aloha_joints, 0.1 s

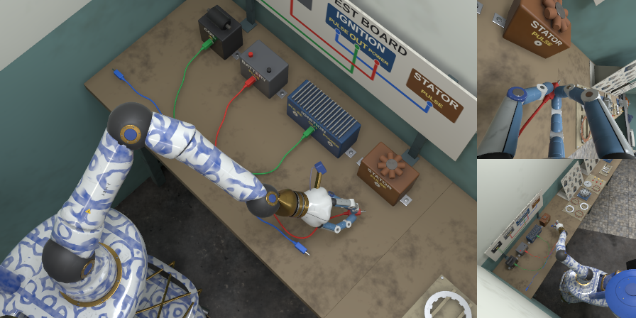R joints -1 50 -61 110 137 27 -42, 503 -470 109, 50 -67 -56, -52 -74 42, 7, tips 0 -15 146, 4 3 141, -12 7 146. Torso joints 493. Camera 6 -545 1550, 30 24 -92, 53 -85 -5
[-0.016, 0.874, -1.059, 1.912, 2.386, 0.477, -0.727, 0.05, 0.000, -0.015, 0.146, 0.004, 0.003, 0.141, -0.012, 0.007, 0.146, 0.493]

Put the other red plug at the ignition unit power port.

[-0.071, 0.858, -1.077, 1.992, 2.403, 0.630, -0.841, 0.00, 0.000, -0.009, 0.143, 0.006, 0.004, 0.142, -0.006, -0.001, 0.142, 0.494]
